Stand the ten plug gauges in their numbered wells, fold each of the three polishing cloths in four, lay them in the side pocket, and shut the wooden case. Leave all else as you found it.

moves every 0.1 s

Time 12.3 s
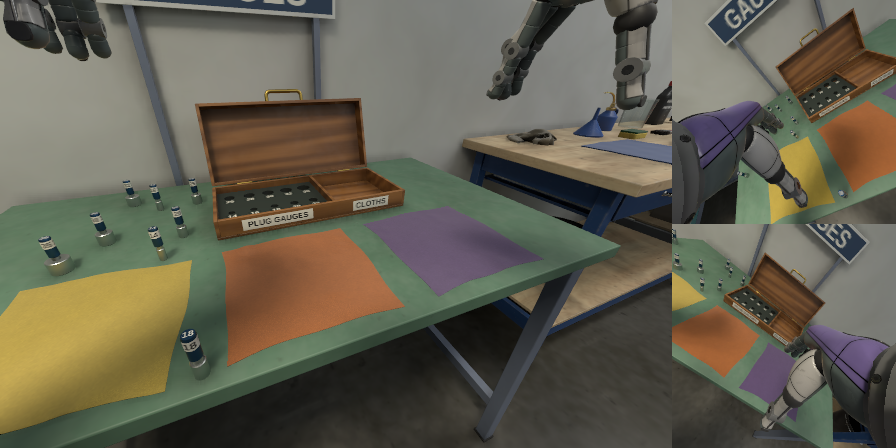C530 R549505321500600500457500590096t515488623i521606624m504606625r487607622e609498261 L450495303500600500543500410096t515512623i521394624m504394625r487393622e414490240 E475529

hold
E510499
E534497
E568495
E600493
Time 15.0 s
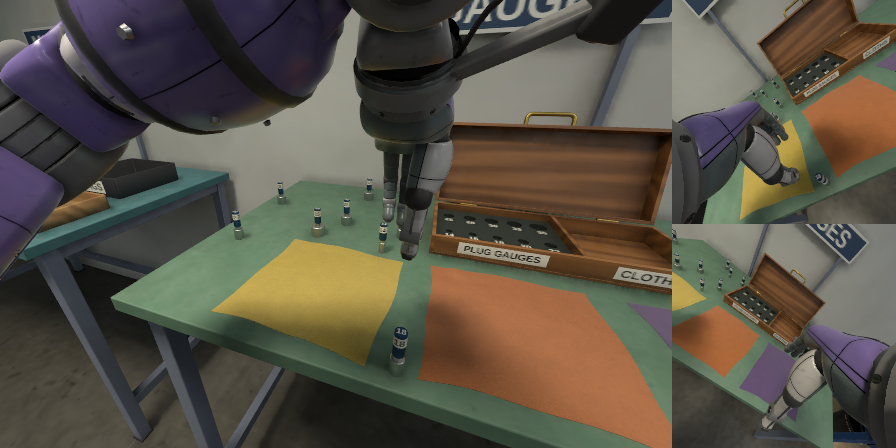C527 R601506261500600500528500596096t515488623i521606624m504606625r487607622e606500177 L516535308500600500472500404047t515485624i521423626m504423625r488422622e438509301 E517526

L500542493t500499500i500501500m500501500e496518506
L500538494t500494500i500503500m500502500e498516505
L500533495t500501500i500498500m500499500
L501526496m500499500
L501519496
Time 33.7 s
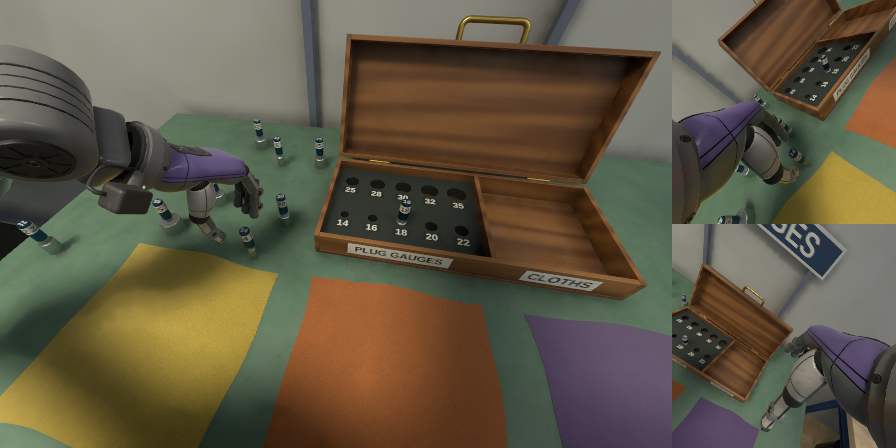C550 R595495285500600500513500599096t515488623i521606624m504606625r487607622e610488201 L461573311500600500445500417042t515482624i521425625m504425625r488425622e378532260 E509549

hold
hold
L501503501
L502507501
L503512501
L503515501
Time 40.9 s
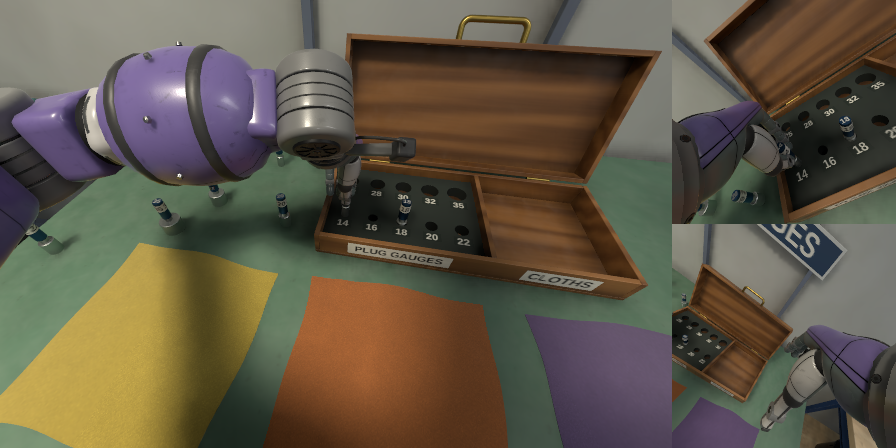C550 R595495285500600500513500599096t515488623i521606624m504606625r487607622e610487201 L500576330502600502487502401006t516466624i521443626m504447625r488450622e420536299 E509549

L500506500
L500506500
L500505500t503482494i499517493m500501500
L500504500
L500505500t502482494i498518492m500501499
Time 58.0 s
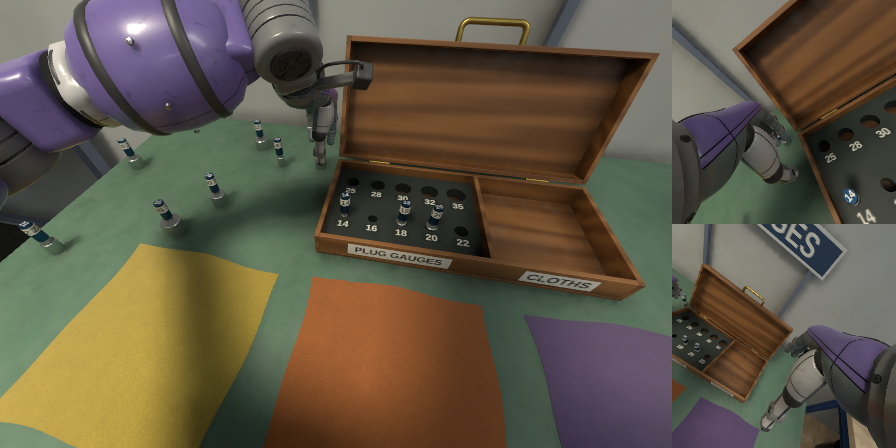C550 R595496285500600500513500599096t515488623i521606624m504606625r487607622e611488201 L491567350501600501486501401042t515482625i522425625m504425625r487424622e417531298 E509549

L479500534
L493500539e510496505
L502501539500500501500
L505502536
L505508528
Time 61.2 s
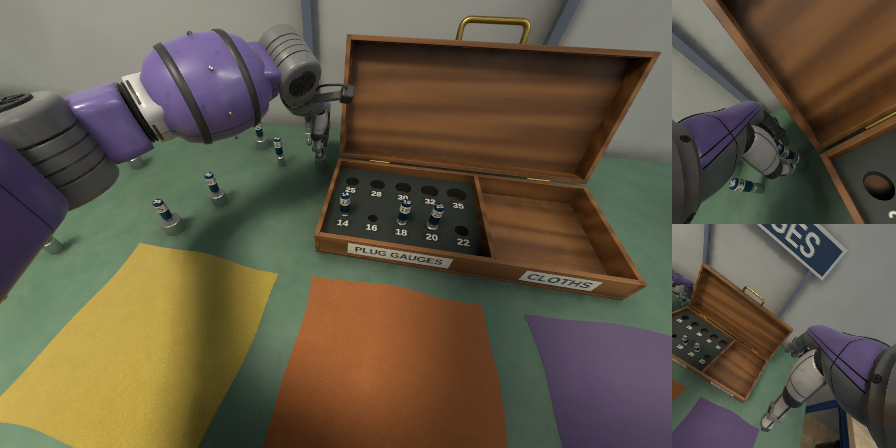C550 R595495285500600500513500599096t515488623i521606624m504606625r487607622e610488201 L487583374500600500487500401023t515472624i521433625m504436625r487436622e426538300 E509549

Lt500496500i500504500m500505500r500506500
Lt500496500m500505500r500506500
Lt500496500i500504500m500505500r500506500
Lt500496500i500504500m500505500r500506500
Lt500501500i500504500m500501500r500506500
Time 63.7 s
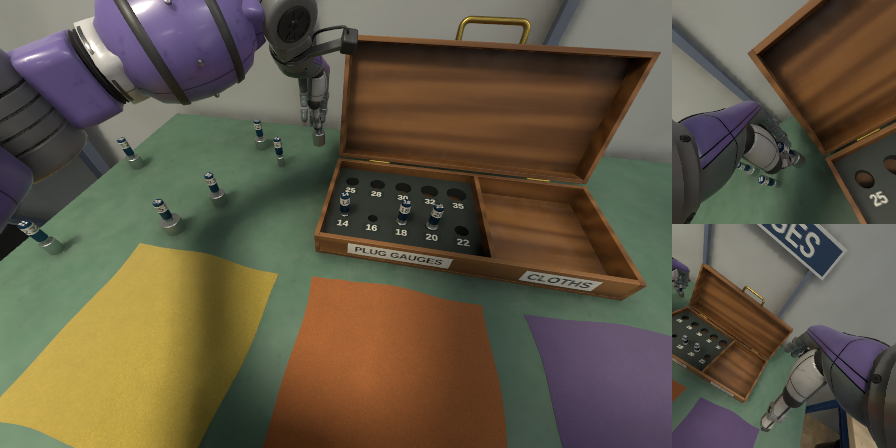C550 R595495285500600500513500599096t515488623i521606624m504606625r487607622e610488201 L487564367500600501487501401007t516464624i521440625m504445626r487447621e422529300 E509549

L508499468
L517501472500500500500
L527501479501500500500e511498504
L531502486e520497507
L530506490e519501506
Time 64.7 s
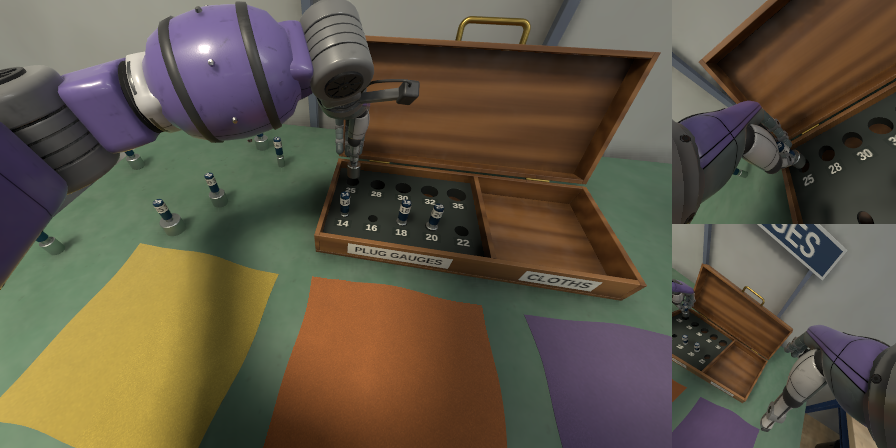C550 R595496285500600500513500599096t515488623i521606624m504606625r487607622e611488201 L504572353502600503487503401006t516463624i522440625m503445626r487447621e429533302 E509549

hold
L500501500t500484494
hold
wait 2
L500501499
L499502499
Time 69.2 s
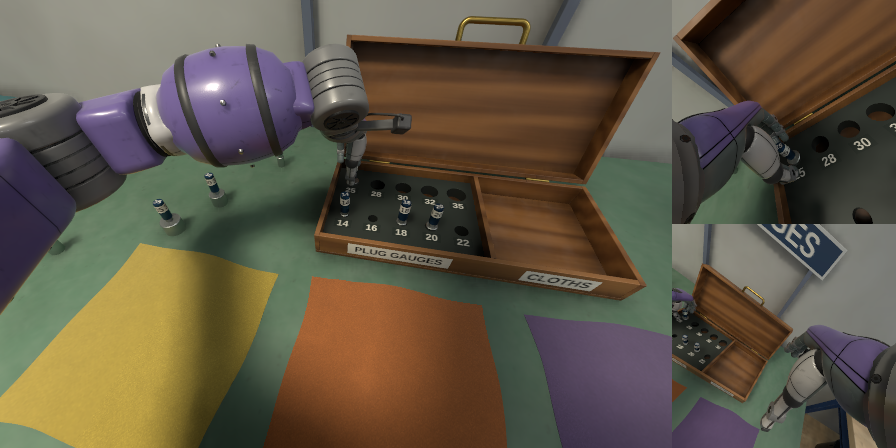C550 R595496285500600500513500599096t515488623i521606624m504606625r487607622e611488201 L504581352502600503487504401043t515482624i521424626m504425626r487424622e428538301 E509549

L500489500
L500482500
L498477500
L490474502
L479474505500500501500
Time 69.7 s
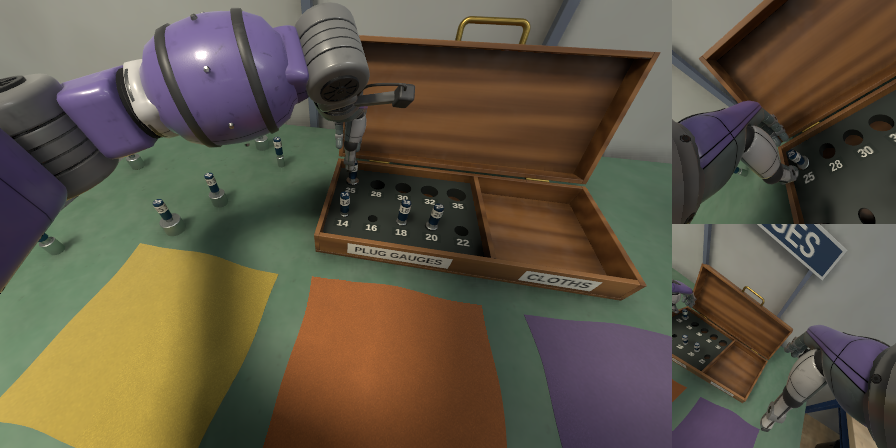C550 R595496285500600500513500599096t515488623i521606624m504606625r487607622e610488201 L503572352502600503486504401043t515482624i521424626m504425626r487424622e427534301 E509549

L467485508499500501500
L459494512e469493489
L457500515e470497488
L458499519499500501500e476499489
L462500524e484500492
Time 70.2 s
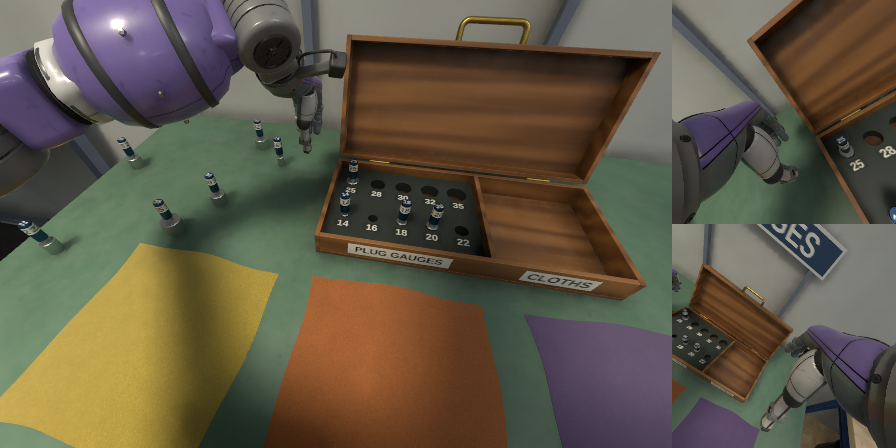C550 R595495285500600500513500599096t515488623i521606624m504606625r487607622e611488201 L482567359500600502486502401043t515482624i521424626m504425626r487424622e414532296 E509549

L465501529499500501500
L469502530
L471502528499500500500
L478507521
L486513514
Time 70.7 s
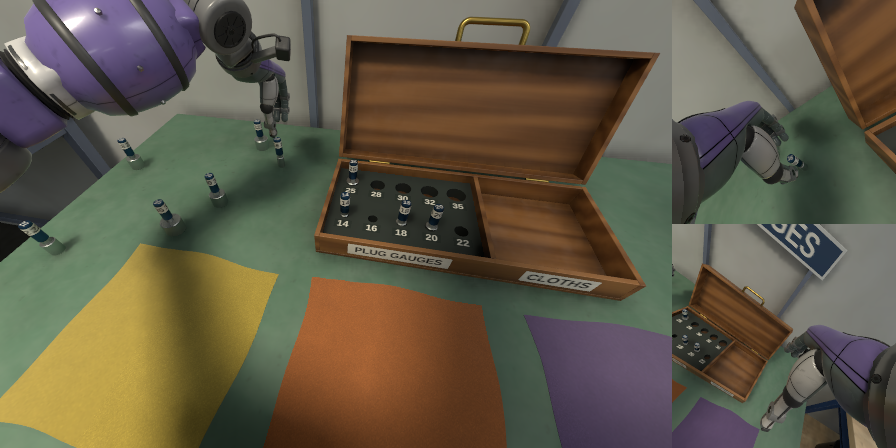C550 R595496285500600500513500599096t515488623i521606624m504606625r487607622e611488201 L466568373500600500486500401043t515482624i521424626m504425626r487424622e411532294 E509549

L493515507
L497512502
L499506500
hold
hold
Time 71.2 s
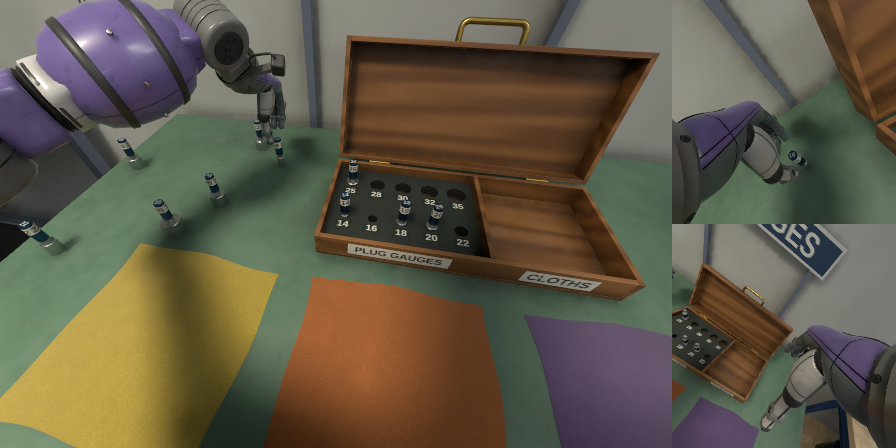C550 R595496285500600500513500599096t515488623i521606624m504606625r487607622e611488201 L464573375500600500486500401043t515482624i521424626m504425626r487424622e411535294 E509549

L501503500
L501507500
L502512499
L501515499
L501516500
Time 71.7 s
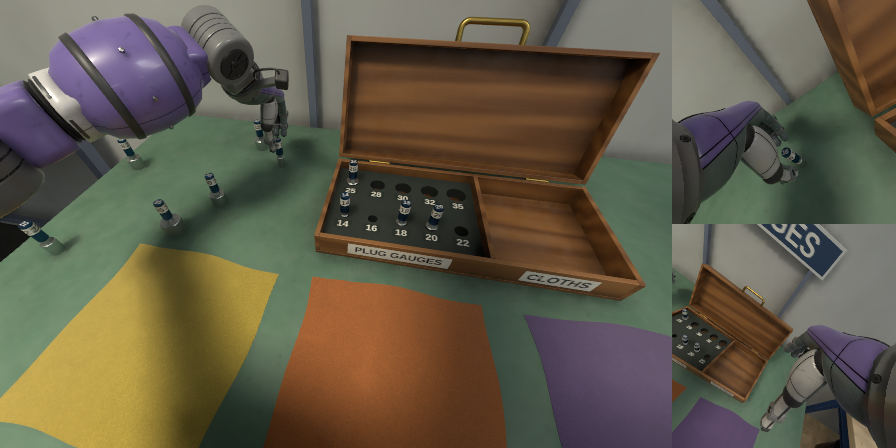C550 R595496285500600500513500599096t515488623i521606624m504606625r487607622e611488201 L464579375500600500486500401043t515482624i521424626m504425626r487424622e411537294 E509549

L500515500e500503500
L500512500
L500507500
L500504500
hold
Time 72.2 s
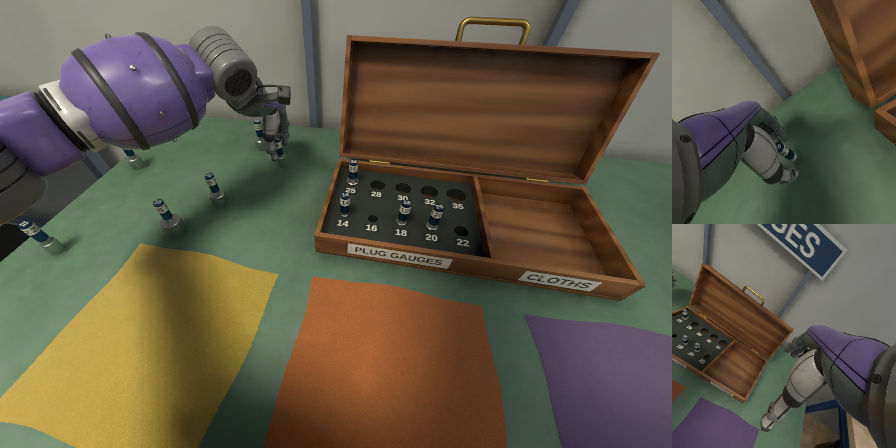C550 R595496285500600500513500599096t515488623i521606624m504606625r487607622e611488201 L464583375500600500486500401043t515482624i521424626m504425626r487424622e411538294 E509549

hold
Lt500497500i500503500m500503500r500503500
Lt500495500i500505500m500505500r500506500
Lt500495500i500505500m500505500
Lt500495500i500506500m500505500r500506500
Lt500496500i500506500m500505500r500506500
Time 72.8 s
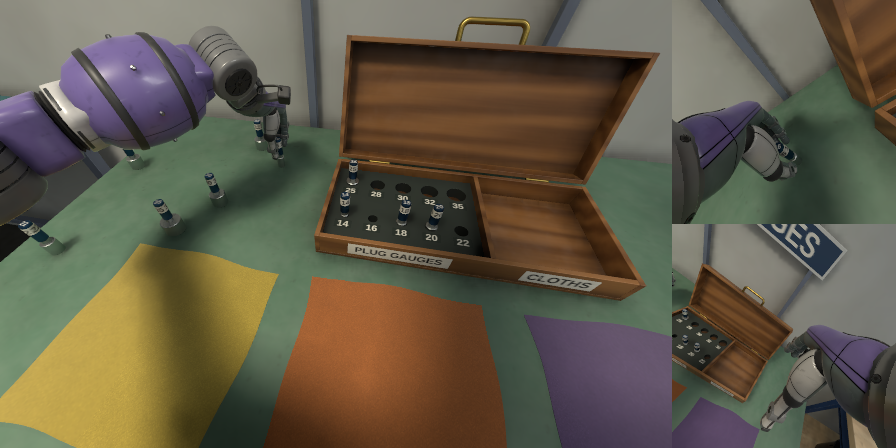C550 R595496285500600500513500599096t515488623i521606624m504606625r487607622e611488201 L465583375500600500486500401030t515476624i521431626m504431626r487431622e411538294 E509549

Lt500496500i500506500m500505500r500506500
Lt500496500i500506500m500506500r500506500
Lt500495500i500506500m500506500r500506500
Lt500495500i500506500m500506500r500506500
Lt500495500i500506500m500506500r500506500
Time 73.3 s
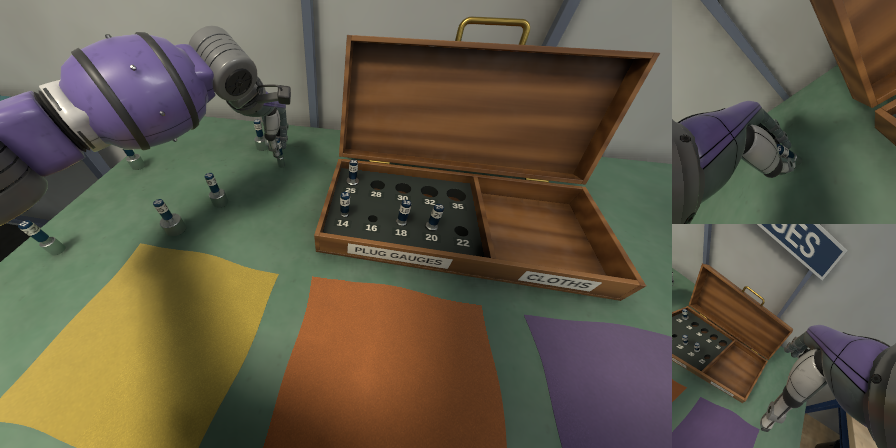C550 R595496285500600500513500599096t515488623i521606624m504606625r487607622e611488201 L465583375500600500486500401014t515469625i521441626m504440626r487441622e411538294 E509549

Lt500495500i500506500m500506500r500506500
Lt500495500i500503500m500506500r500506500
Lt500496499i500504499m500501499r500505500
Lt501488496i500507497m500502498
Lt501481493i499511496m500504497
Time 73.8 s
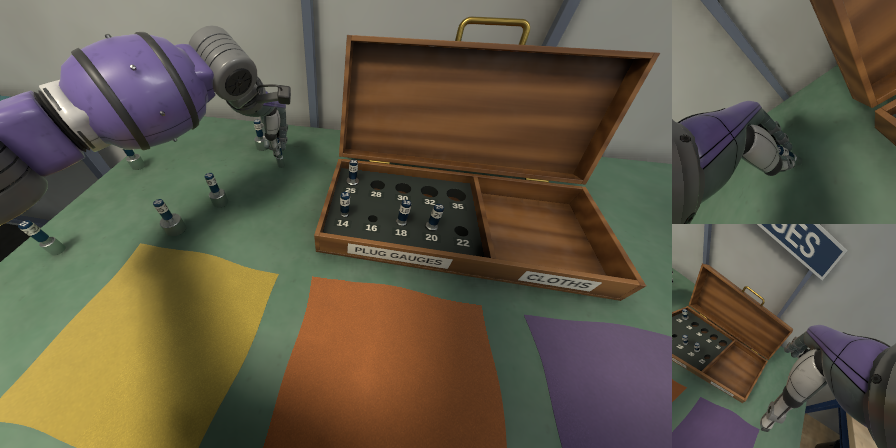C550 R595496285500600500513500599096t515488623i521606624m504606625r487607622e611488201 L464583375500600500486500401009t515467624i521444626m504443626r487448622e411538294 E509549

Li499510496m500506497
Li499512496m500508497r500502500
hold
Lt502483494i499513495
hold
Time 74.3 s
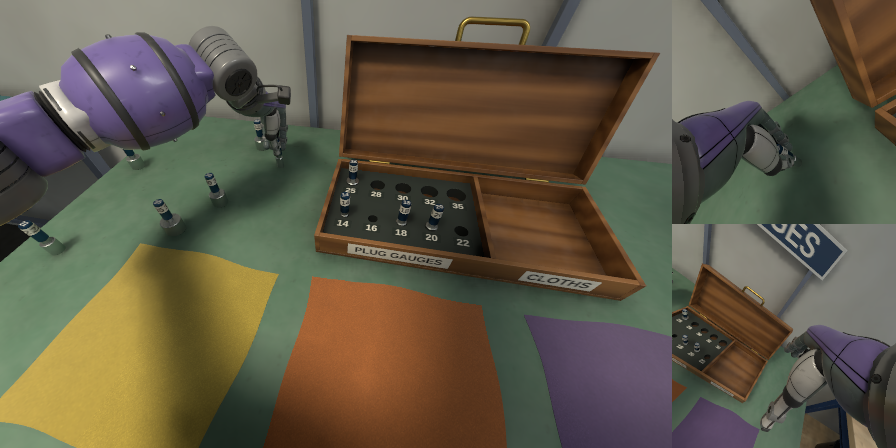C550 R595496285500600500513500599096t515488623i521606624m504606625r487607622e611488201 L465583375500600500486500401007t515466624i521444626m503443626r487450622e411538294 E509549

Lt502482494
Lt502481493
Lm501508496
L500499500
L500496500
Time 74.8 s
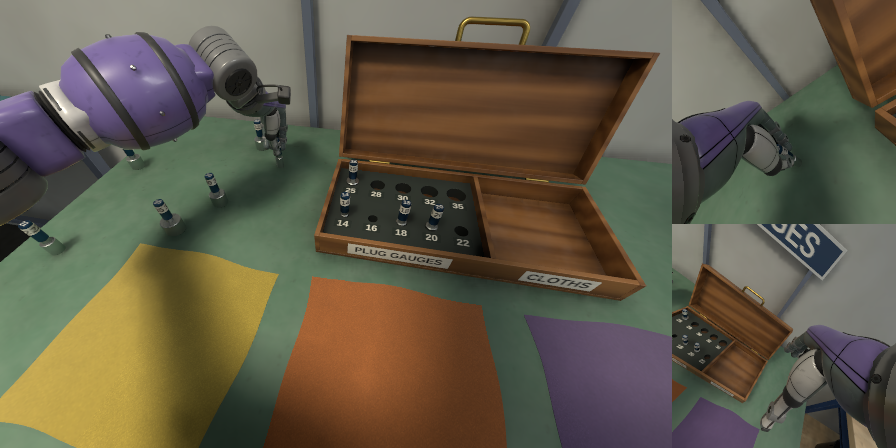C550 R595496285500600500513500599096t515488623i521606624m504606625r487607622e611488201 L464583375500600500486500401007t515466624i521444626m503443626r487451622e411538294 E509549

L500491500
L500485500
L500480500
L500473500
L500467500
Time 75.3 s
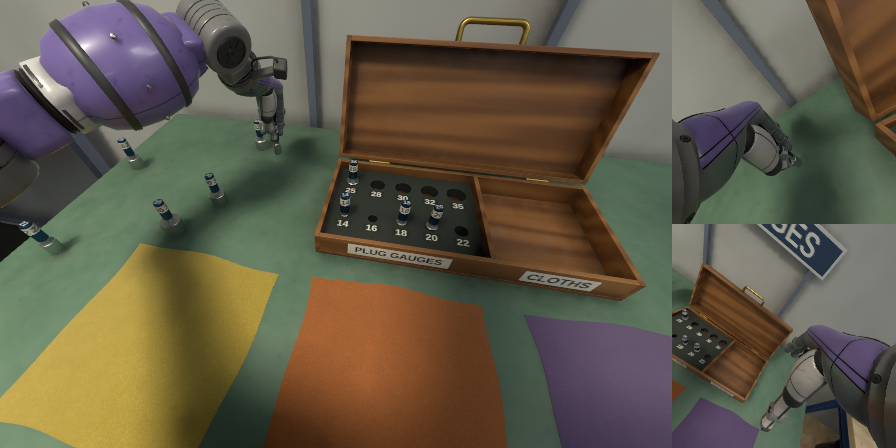C550 R595496285500600500513500599096t515488623i521606624m504606625r487607622e611488201 L464572375500600501486501401007t515466624i521444626m504443626r487451622e411535294 E509549

L501464499
L504463496
L513472488e503485502
L522482479e503488502
L526493474
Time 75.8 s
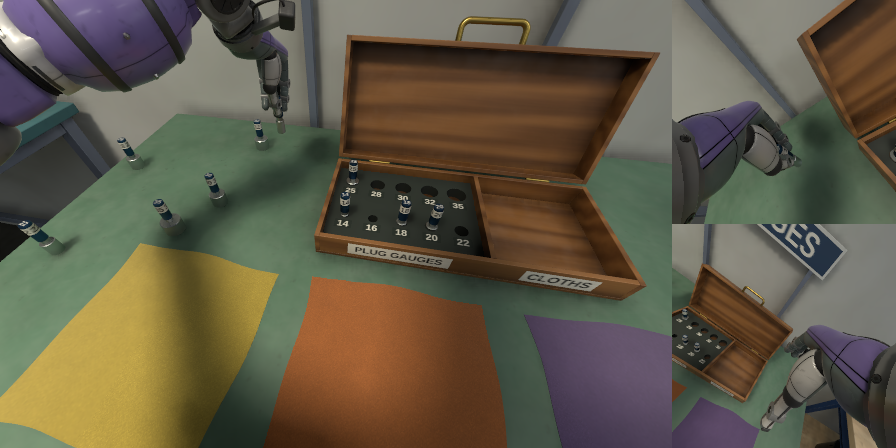C550 R595496285500600500514500599096t515488623i521606624m504606625r487607622e611488201 L471558368500600501486501401007t515466624i521444626m504443626r487451622e412527295 E509549

L528497472
L528500473500500501500
L528500473
L528500473500500500500
L528500472e509497504
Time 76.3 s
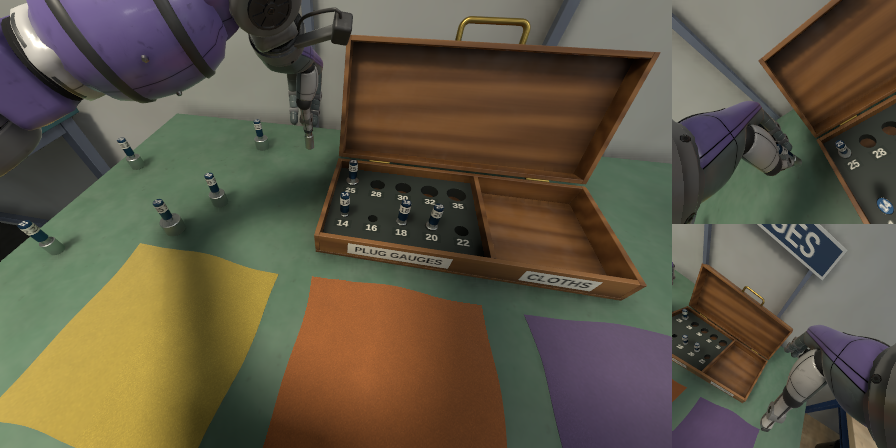C550 R595496285500600500513500599096t515488623i521606624m504606625r487607622e610488201 L486558354499600501486501401007t515466624i521444626m504443626r487451622e416527297 E509549

L528500472500500500500
L528500472
L528500472500500500500
L529500472
L529500472500500500500
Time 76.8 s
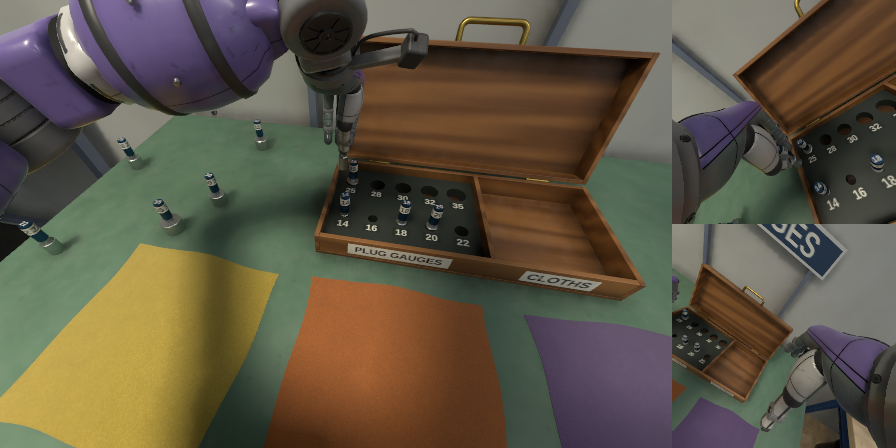C550 R595496285500600500513500599096t515488623i521606624m504606625r487607622e611488201 L502558339499600502487502401007t515466624i521444626m504443626r487451622e424527300 E509549

L529500472e524496507
L526504474e522496505
L524510476
L516520485500500500500
L507529493
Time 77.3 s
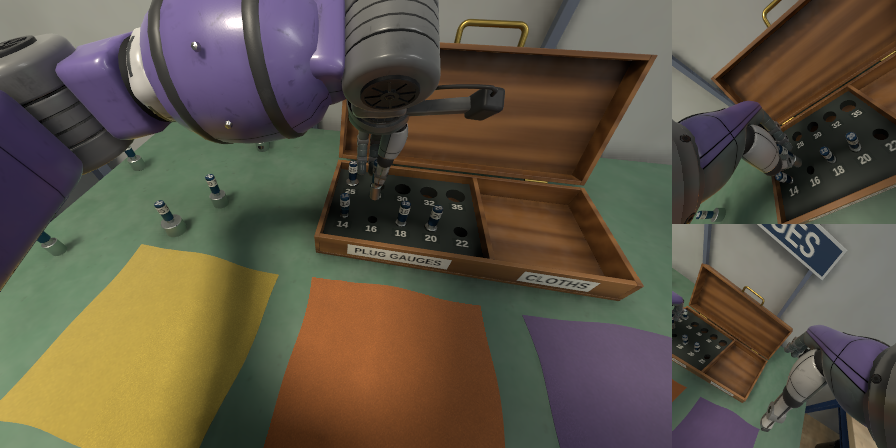C550 R595497285500600500513500599096t515488623i521606624m504606625r487607622e611488201 L513565328499600502487502401007t515466624i521444626m504443626r487451622e435528303 E509549

L502527498
L500522499
L500516500
L500511500
hold
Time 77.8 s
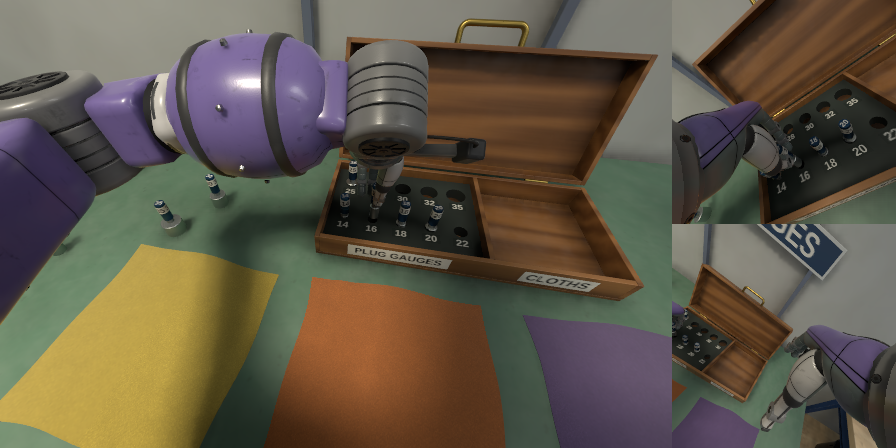C550 R595496285500600500513500599096t515488623i521606624m504606625r487607622e611488201 L513574328499600502487502401007t515466624i521444626m504443626r487451622e435534303 E509549

hold
L500500500
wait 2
L499501500
L499503501t502482494i499513495m501509496
L499504501
L500504500
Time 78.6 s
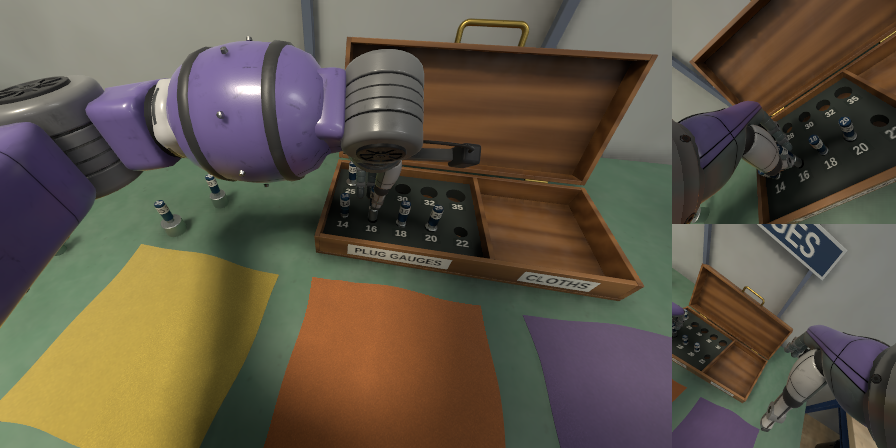C550 R595496285500600500513500599096t515488623i521606624m504606625r487607622e611488201 L513576328499600502487502401007t515466624i520444626m504444626r487451622e434535303 E509549

L500504500
L500505500e500498501
L500505500e500499501
L500505500
L500504500
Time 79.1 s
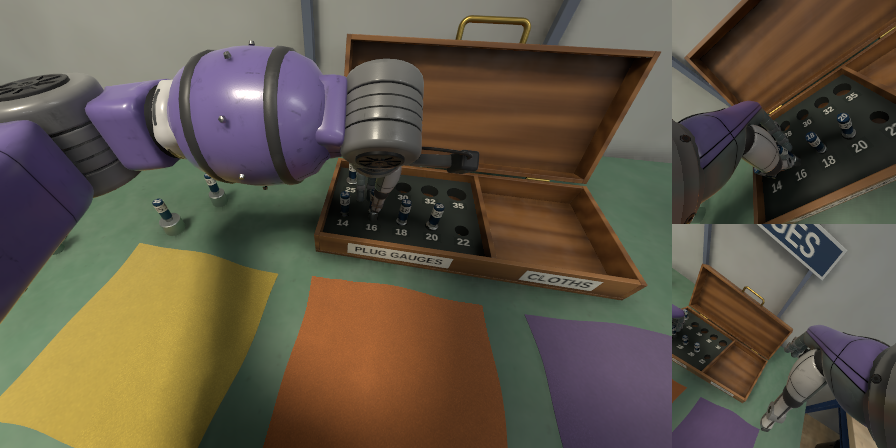C550 R595495285500600500514500599096t515488623i521606624m504606625r487607622e610487201 L513577328499600502487502401007t515466624i520444626m504444626r487451622e434535303 E509549

L500505500
L500505500
L500506500
L500506500
L500505500
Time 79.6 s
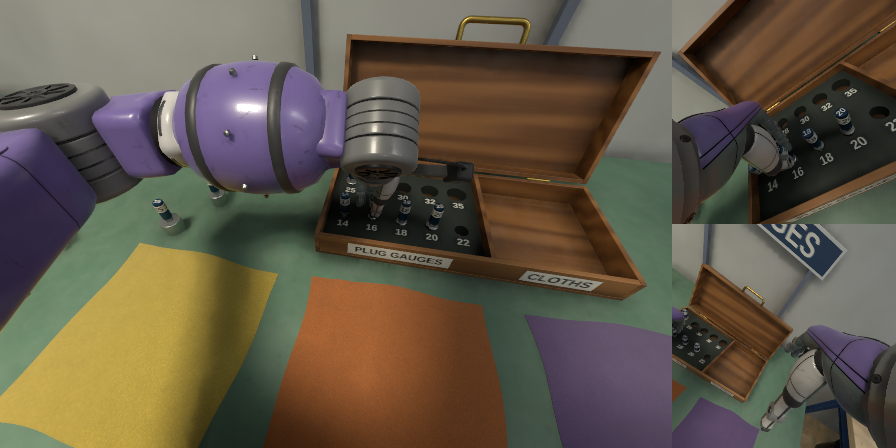C550 R595495285500600500513500599096t515488623i521606624m504606625r487607622e610487201 L513580328499600502487502401007t515466624i520444626m504444626r487451622e434537303 E509549

L500505500
L500505500
L500500500
hold
hold
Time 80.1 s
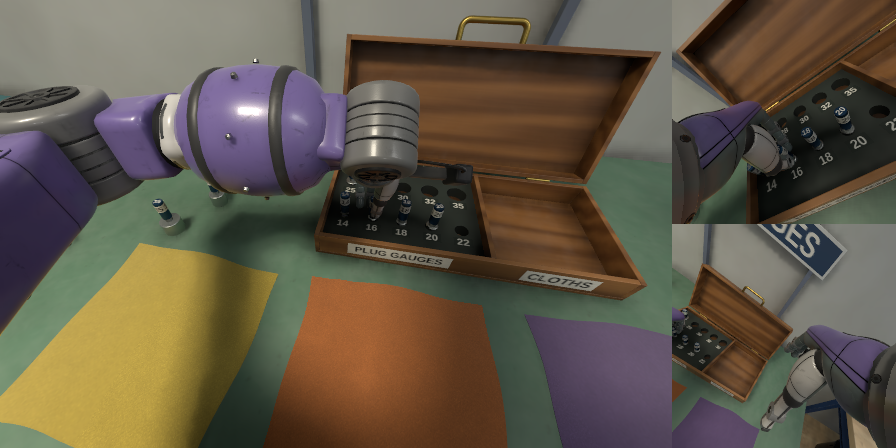C550 R595495285500600500513500599096t515488623i521606624m504606625r487607622e610488201 L513581328499600502487502401007t515466624i520445626m504444626r487451622e434537303 E509549

hold
hold
hold
Lt501483495i500511496m501508496
Lt500492498i500505498m500504498
Lt500501500i500499500m500499500
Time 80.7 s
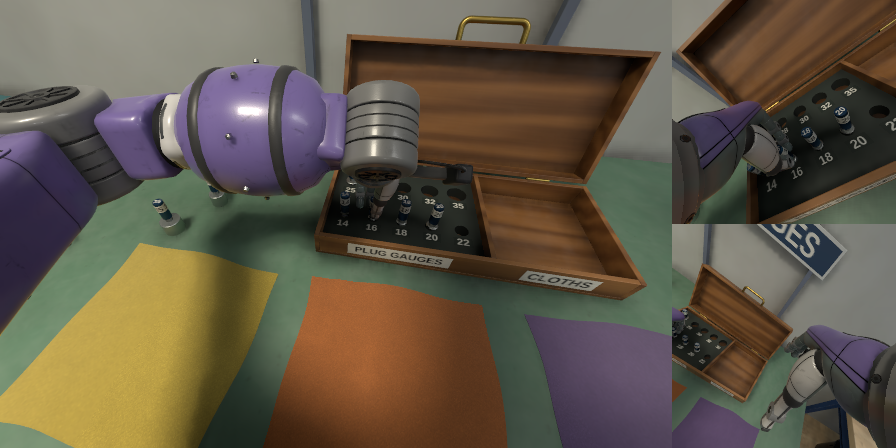C550 R595495285500600500513500599096t515488623i521606624m504606625r487607622e610488201 L513581328499600502487502401008t515467625i520444626m504444626r487451622e434537303 E509549

Lr500499500
Lt500502500i499498500m500498500r500498500
Lt500502500i499498500m500498500r500497500
Lt500503500i500496500m500496500r500495500
Lt500508499i500489499m500490499r500488500
Lt500512499i501485499m500488499r500483500
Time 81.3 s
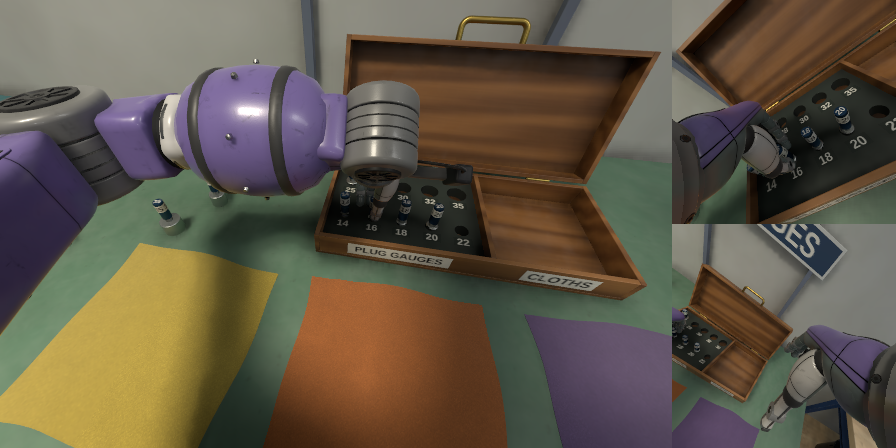C550 R595495285500600500513500599096t515488623i521606624m504606625r487607622e610488201 L513581328499600502487502401019t515472624i520438626m504437626r487444622e434537303 E509549

Lt500511500i501486500m500487500r500481500
Lt500506500i501492500
Lr500493500
hold
hold
hold
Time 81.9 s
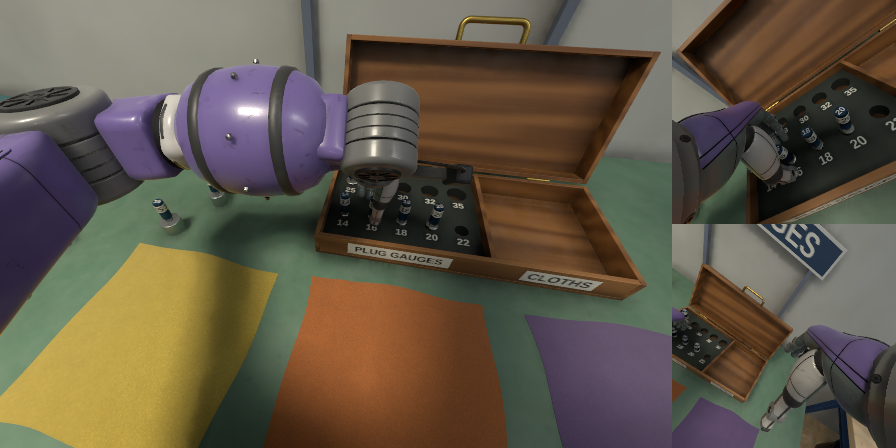C550 R595495285500600500513500599096t515488623i521606624m504606625r487607622e610488201 L513581328499600502487502401043t515482624i521424625m504425626r487425622e434537303 E509549

hold
L500495500
L500489500
L500481500
L498476500
L490473502
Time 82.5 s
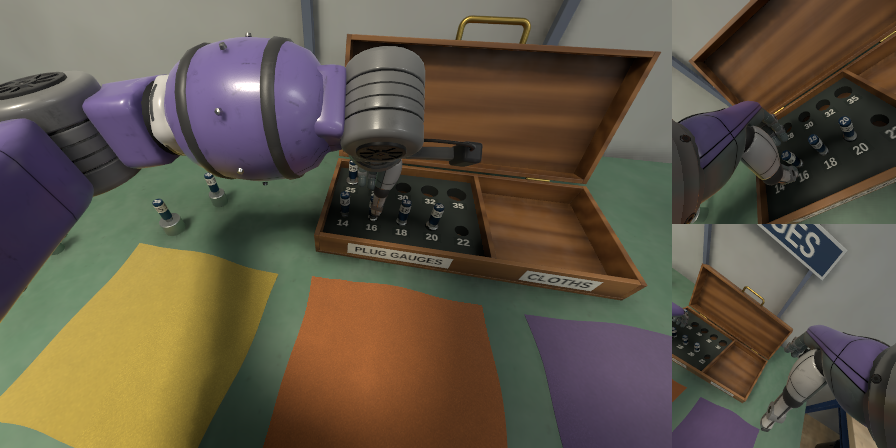C550 R595495285500600500513500599096t515488623i521606624m504606625r487607622e610488201 L513574328499600502487502401043t515482624i521424625m504425626r487425622e434534303 E509549

L480475504
L468484507e470490493
L458494510e460495488
L455499510e456500484
L454500510499500500500e457501481
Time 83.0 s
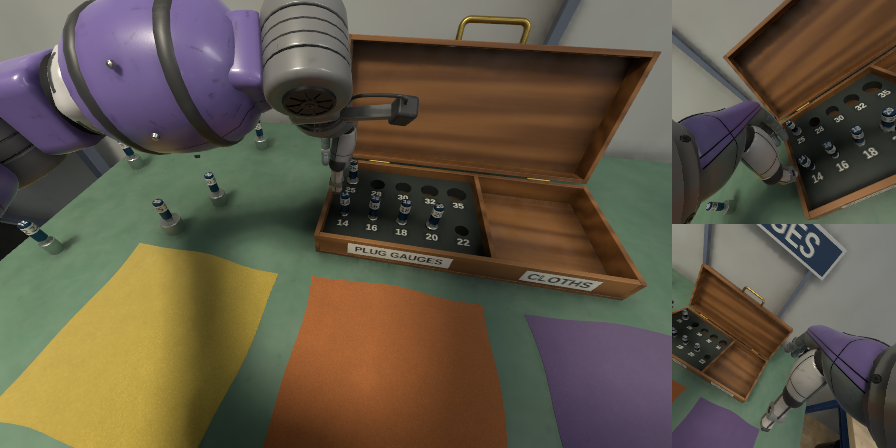C550 R595495285500600500513500599096t515488623i521606624m504606625r487607622e611488201 L495566332499600502487502401043t515482624i521424625m504425626r487425622e418530298 E509549

L455501510e461501480
L456500510e463501478
L456500510e464501476
L455500510e466500474
L454501510499500500500e469500473
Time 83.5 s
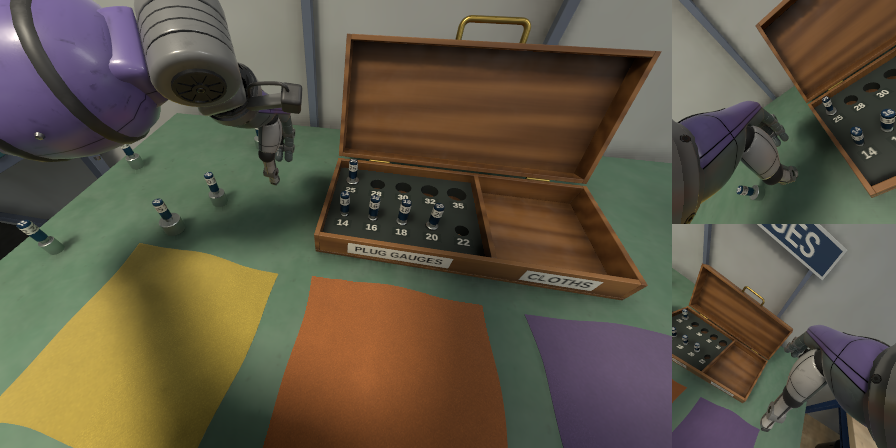C550 R595495285500600500513500599096t515488623i521606624m504606625r487607622e610488201 L471567336499600502486501401043t515482624i521424625m504425626r487425622e398530285 E509549

L455500510e472499473
L455500510e473499472
L455500510
L457499510
L462502508
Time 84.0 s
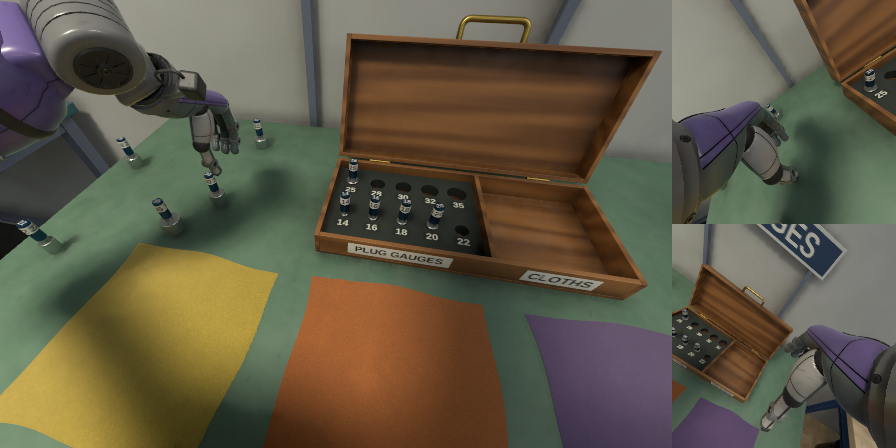C550 R595495285500600500514500599096t515488623i521606624m504606625r487607622e610487201 L448566341500600501486501401043t515482624i521424625m504425626r487425622e385530271 E509549

L470508507499500500500
L480514505
L490514502
L496512500
L500506500
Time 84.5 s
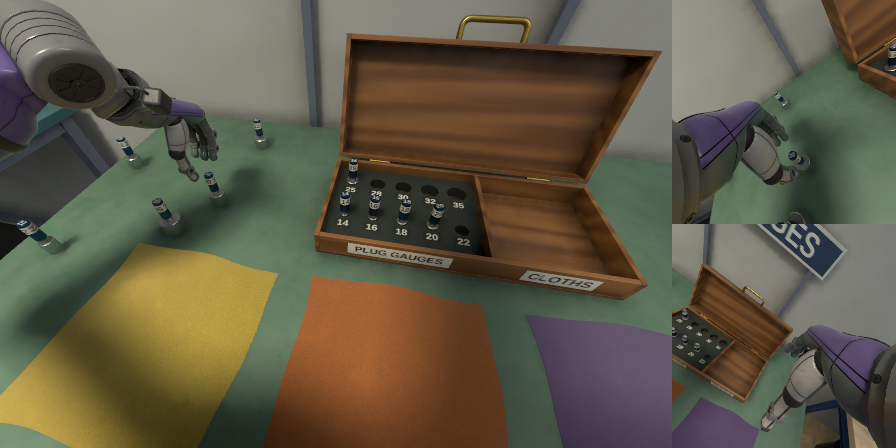C550 R595495285500600500513500599096t515488623i521606624m504606625r487607622e610487201 L438572343500600500486500401043t515482624i521424625m504425626r487425622e382531265 E509549

hold
hold
hold
L500503500
L500507501
L500512502
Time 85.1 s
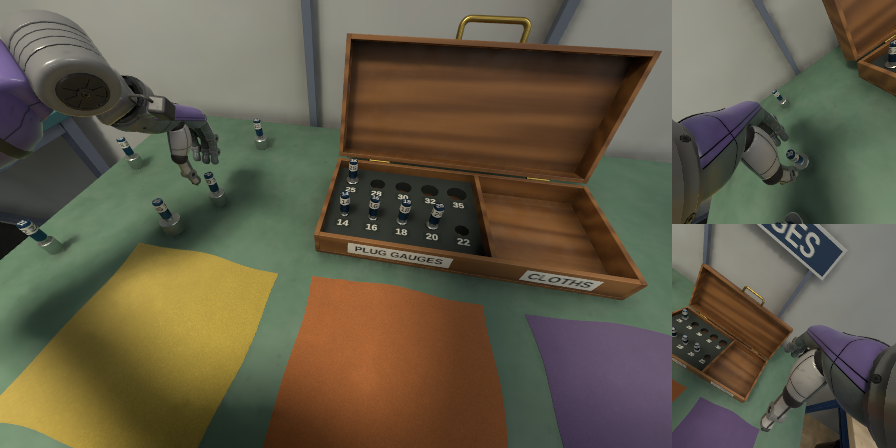C550 R595495285500600500513500599096t515488623i521606624m504606625r487607622e610487201 L438574343500600500486500401043t515482624i521424625m504425626r487425622e382532265 E509549

L500515502
L500516501
L501515500
L501512500
L500509500
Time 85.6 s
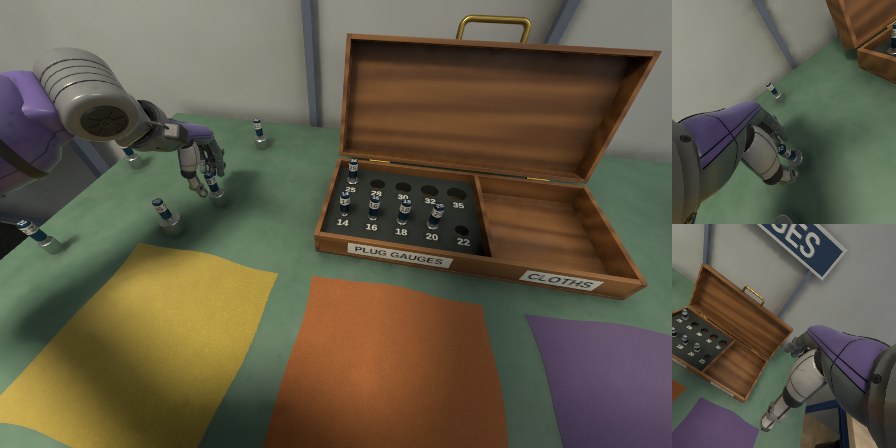C550 R595495285500600500513500599096t515488623i521606624m504606625r487607622e610487201 L438581344500600500486500401043t515482624i521424625m504425626r487425622e382534266 E509549

hold
hold
Lt500497500i500502500m500504499r500504500
Lt500495500i500504500m500506499r500506500
Li500504500r500506500
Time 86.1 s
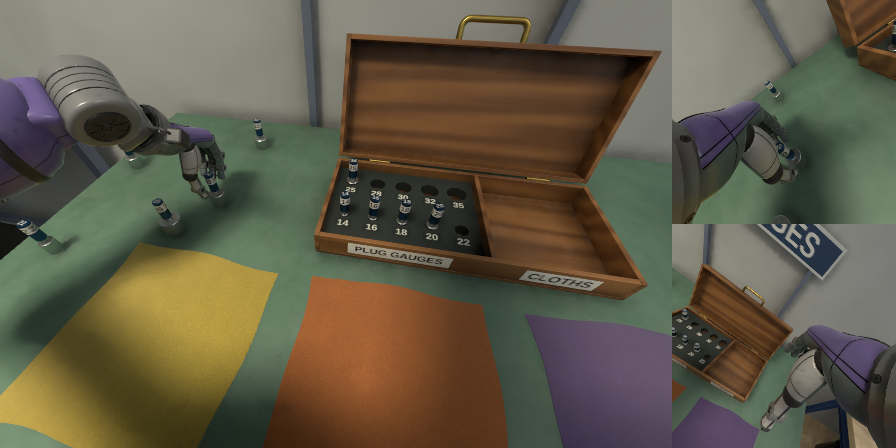C550 R595495285500600500513500599096t515488623i521606624m504606625r487607622e610487201 L438582344500600500486500401038t515480624i521426625m504428625r487428622e382534265 E509549

Lt500496500i500504500m500504500r500506500
Lt500497500i500504500m500504500r500506500
Lt500497500i500504500m500504500r500506500
Lt500497500i500504500m500504500r500506500
Lt500497500i500504500m500504500r500506500
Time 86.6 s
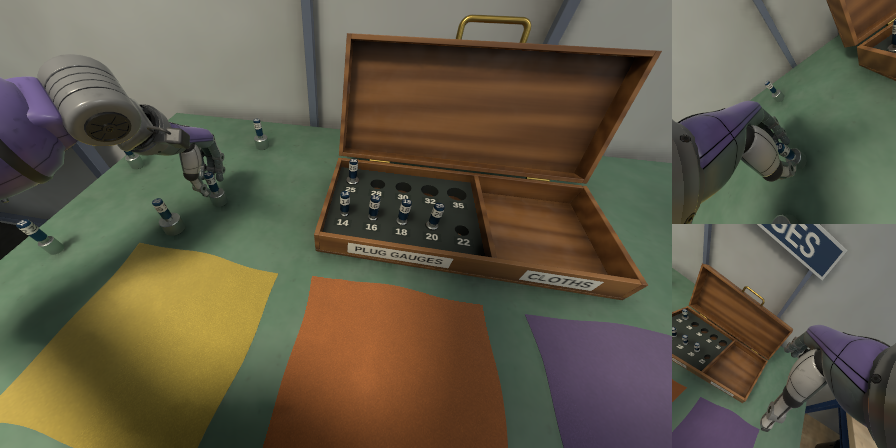C550 R595495285500600500513500599096t515488623i521606624m504606625r487607622e610487201 L438582344500600500486500401026t515475624i521433625m504434625r487437622e382534265 E509549

Lt500496500i500504500m500504500r500506500
Lt500496500i500504500m500504500r500506499
Lt500496500i500504500m500504500r500506499
Lt500496500i500504500m500504500r500506500
Lt500496500i500504500m500504500
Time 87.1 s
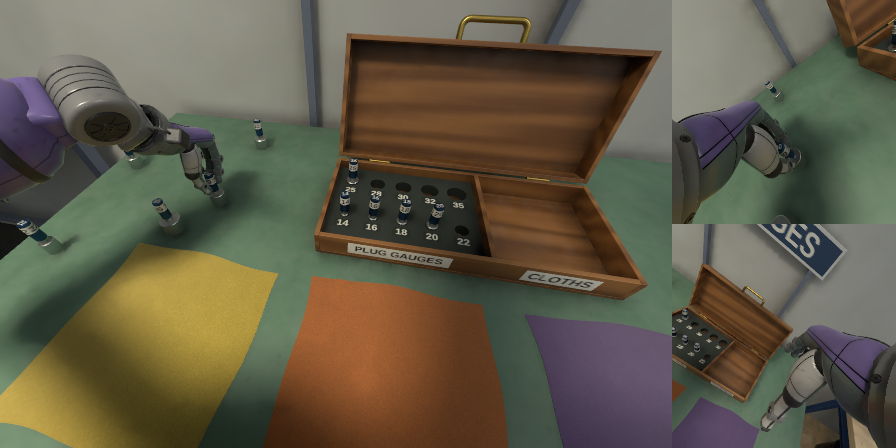C550 R595495285500600500513500599096t515488623i521606624m504606625r487607622e610487201 L438582344500600500486500401015t515469624i521438625m504441625r487447622e382534265 E509549

Lt500496500i501500500m500504500
Lt500496500i500499500m500504500
Lt500501500m500505500
Lt500497499i500503499m501500499r500498500
Lt501489497i500507498m501502499
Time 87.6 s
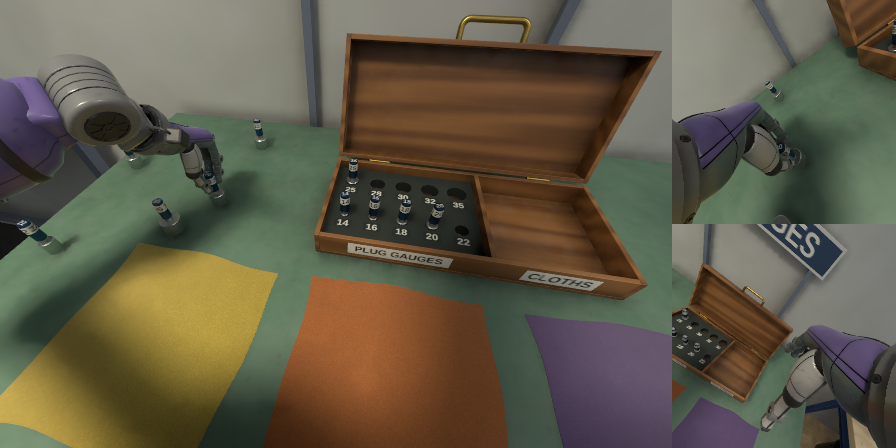C550 R595495285500600500513500599096t515488623i521606624m504606625r487607622e610487201 L438582344500600500486500401010t515467624i521439625m504445625r487449622e382534265 E509549

Lt501485495i500509497m501502498
Lt501487496m500504498
hold
Li499509497
Lm500503499
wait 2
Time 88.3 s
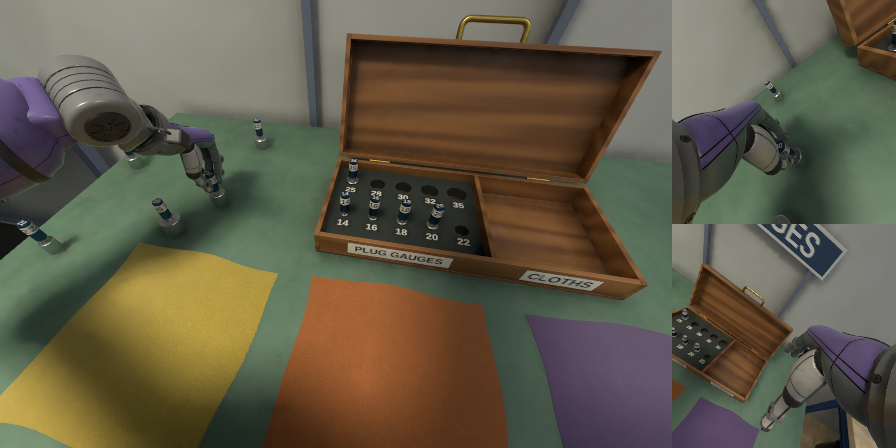C550 R595495285500600500513500599096t515488623i521606624m504606625r487607622e610487201 L438583344500600500486500401007t515464624i522439625m504446624r487447622e382534265 E509549

L500496500
L500491500
L500483500
L500478500e501491502
L500471500t502487496i499510497e500489501
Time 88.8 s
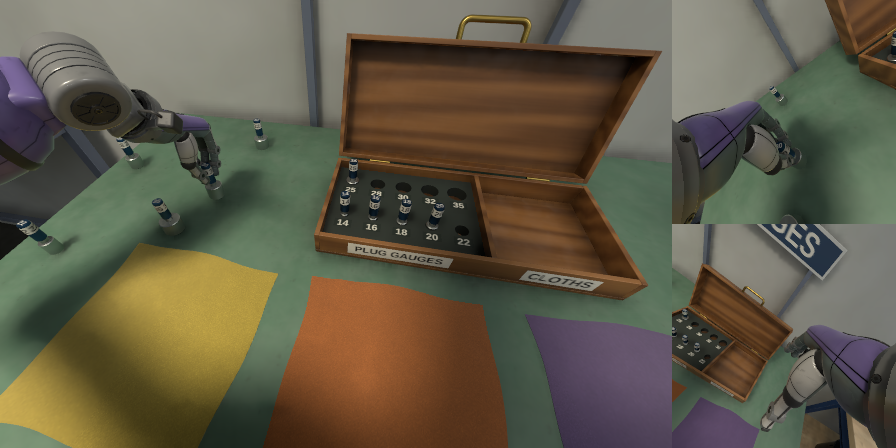C550 R595495285500600500513500599096t515488623i521606624m504606625r487607622e610487201 L438577344500600500486500401007t515464624i522439625m504446624r487447622e382532266 E509549

L501466500t502485495i499511497
L503462500t502484494i499512496m501503498
L508462500t502483494i499513495m501504498
L520472501i498514495r500501500
L533486501
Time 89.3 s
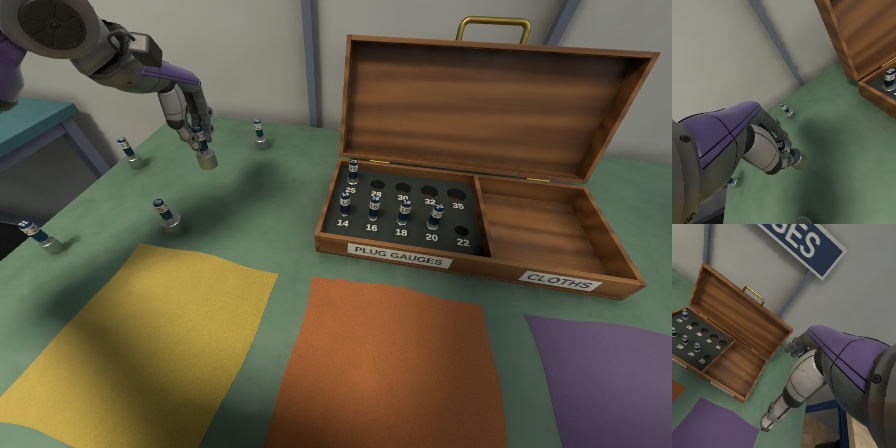C550 R595495285500600500513500599096t515488623i521606624m504606625r487607622e611488201 L442559344500600500486500401006t515463624i522439625m504446624r487447622e384528270 E509549

L540495501500500500500
L541498501e520496524
L542499501
L542499502
L543500502501500499500
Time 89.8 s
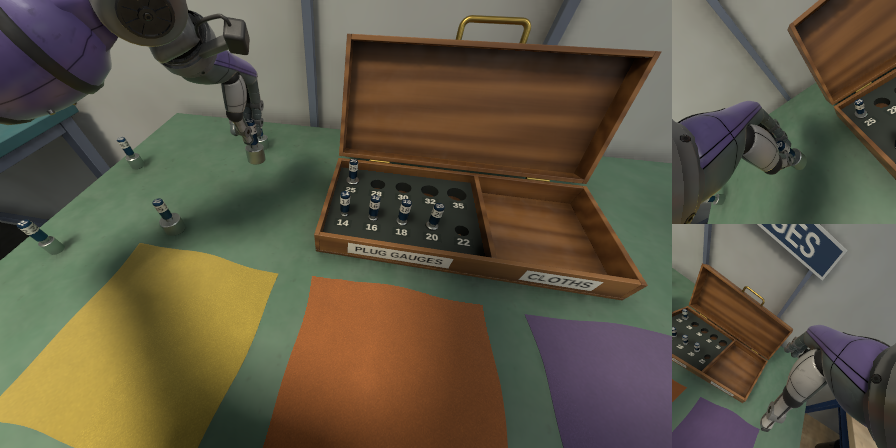C550 R595495285500600500514500599096t515488623i521606624m504606625r487607622e610487201 L464558345500600500486500401006t516463624i521439626m504446624r487448622e397527284 E509549

L541500501
L541500500
L542499501e534494521
L541499501
L541499501
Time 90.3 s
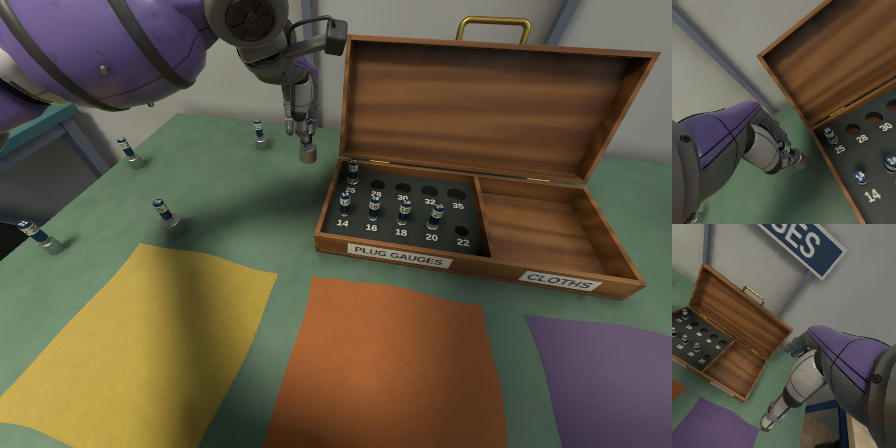C550 R595495285500600500513500599096t515488623i521606624m504606625r487607622e610488201 L486558346500600501486501401006t516463624i521439626m504446624r487448622e413526295 E509549

L542500501
L541499501
L542499501
L542499501501500499500e537494509
L542500501i500515494m500503499
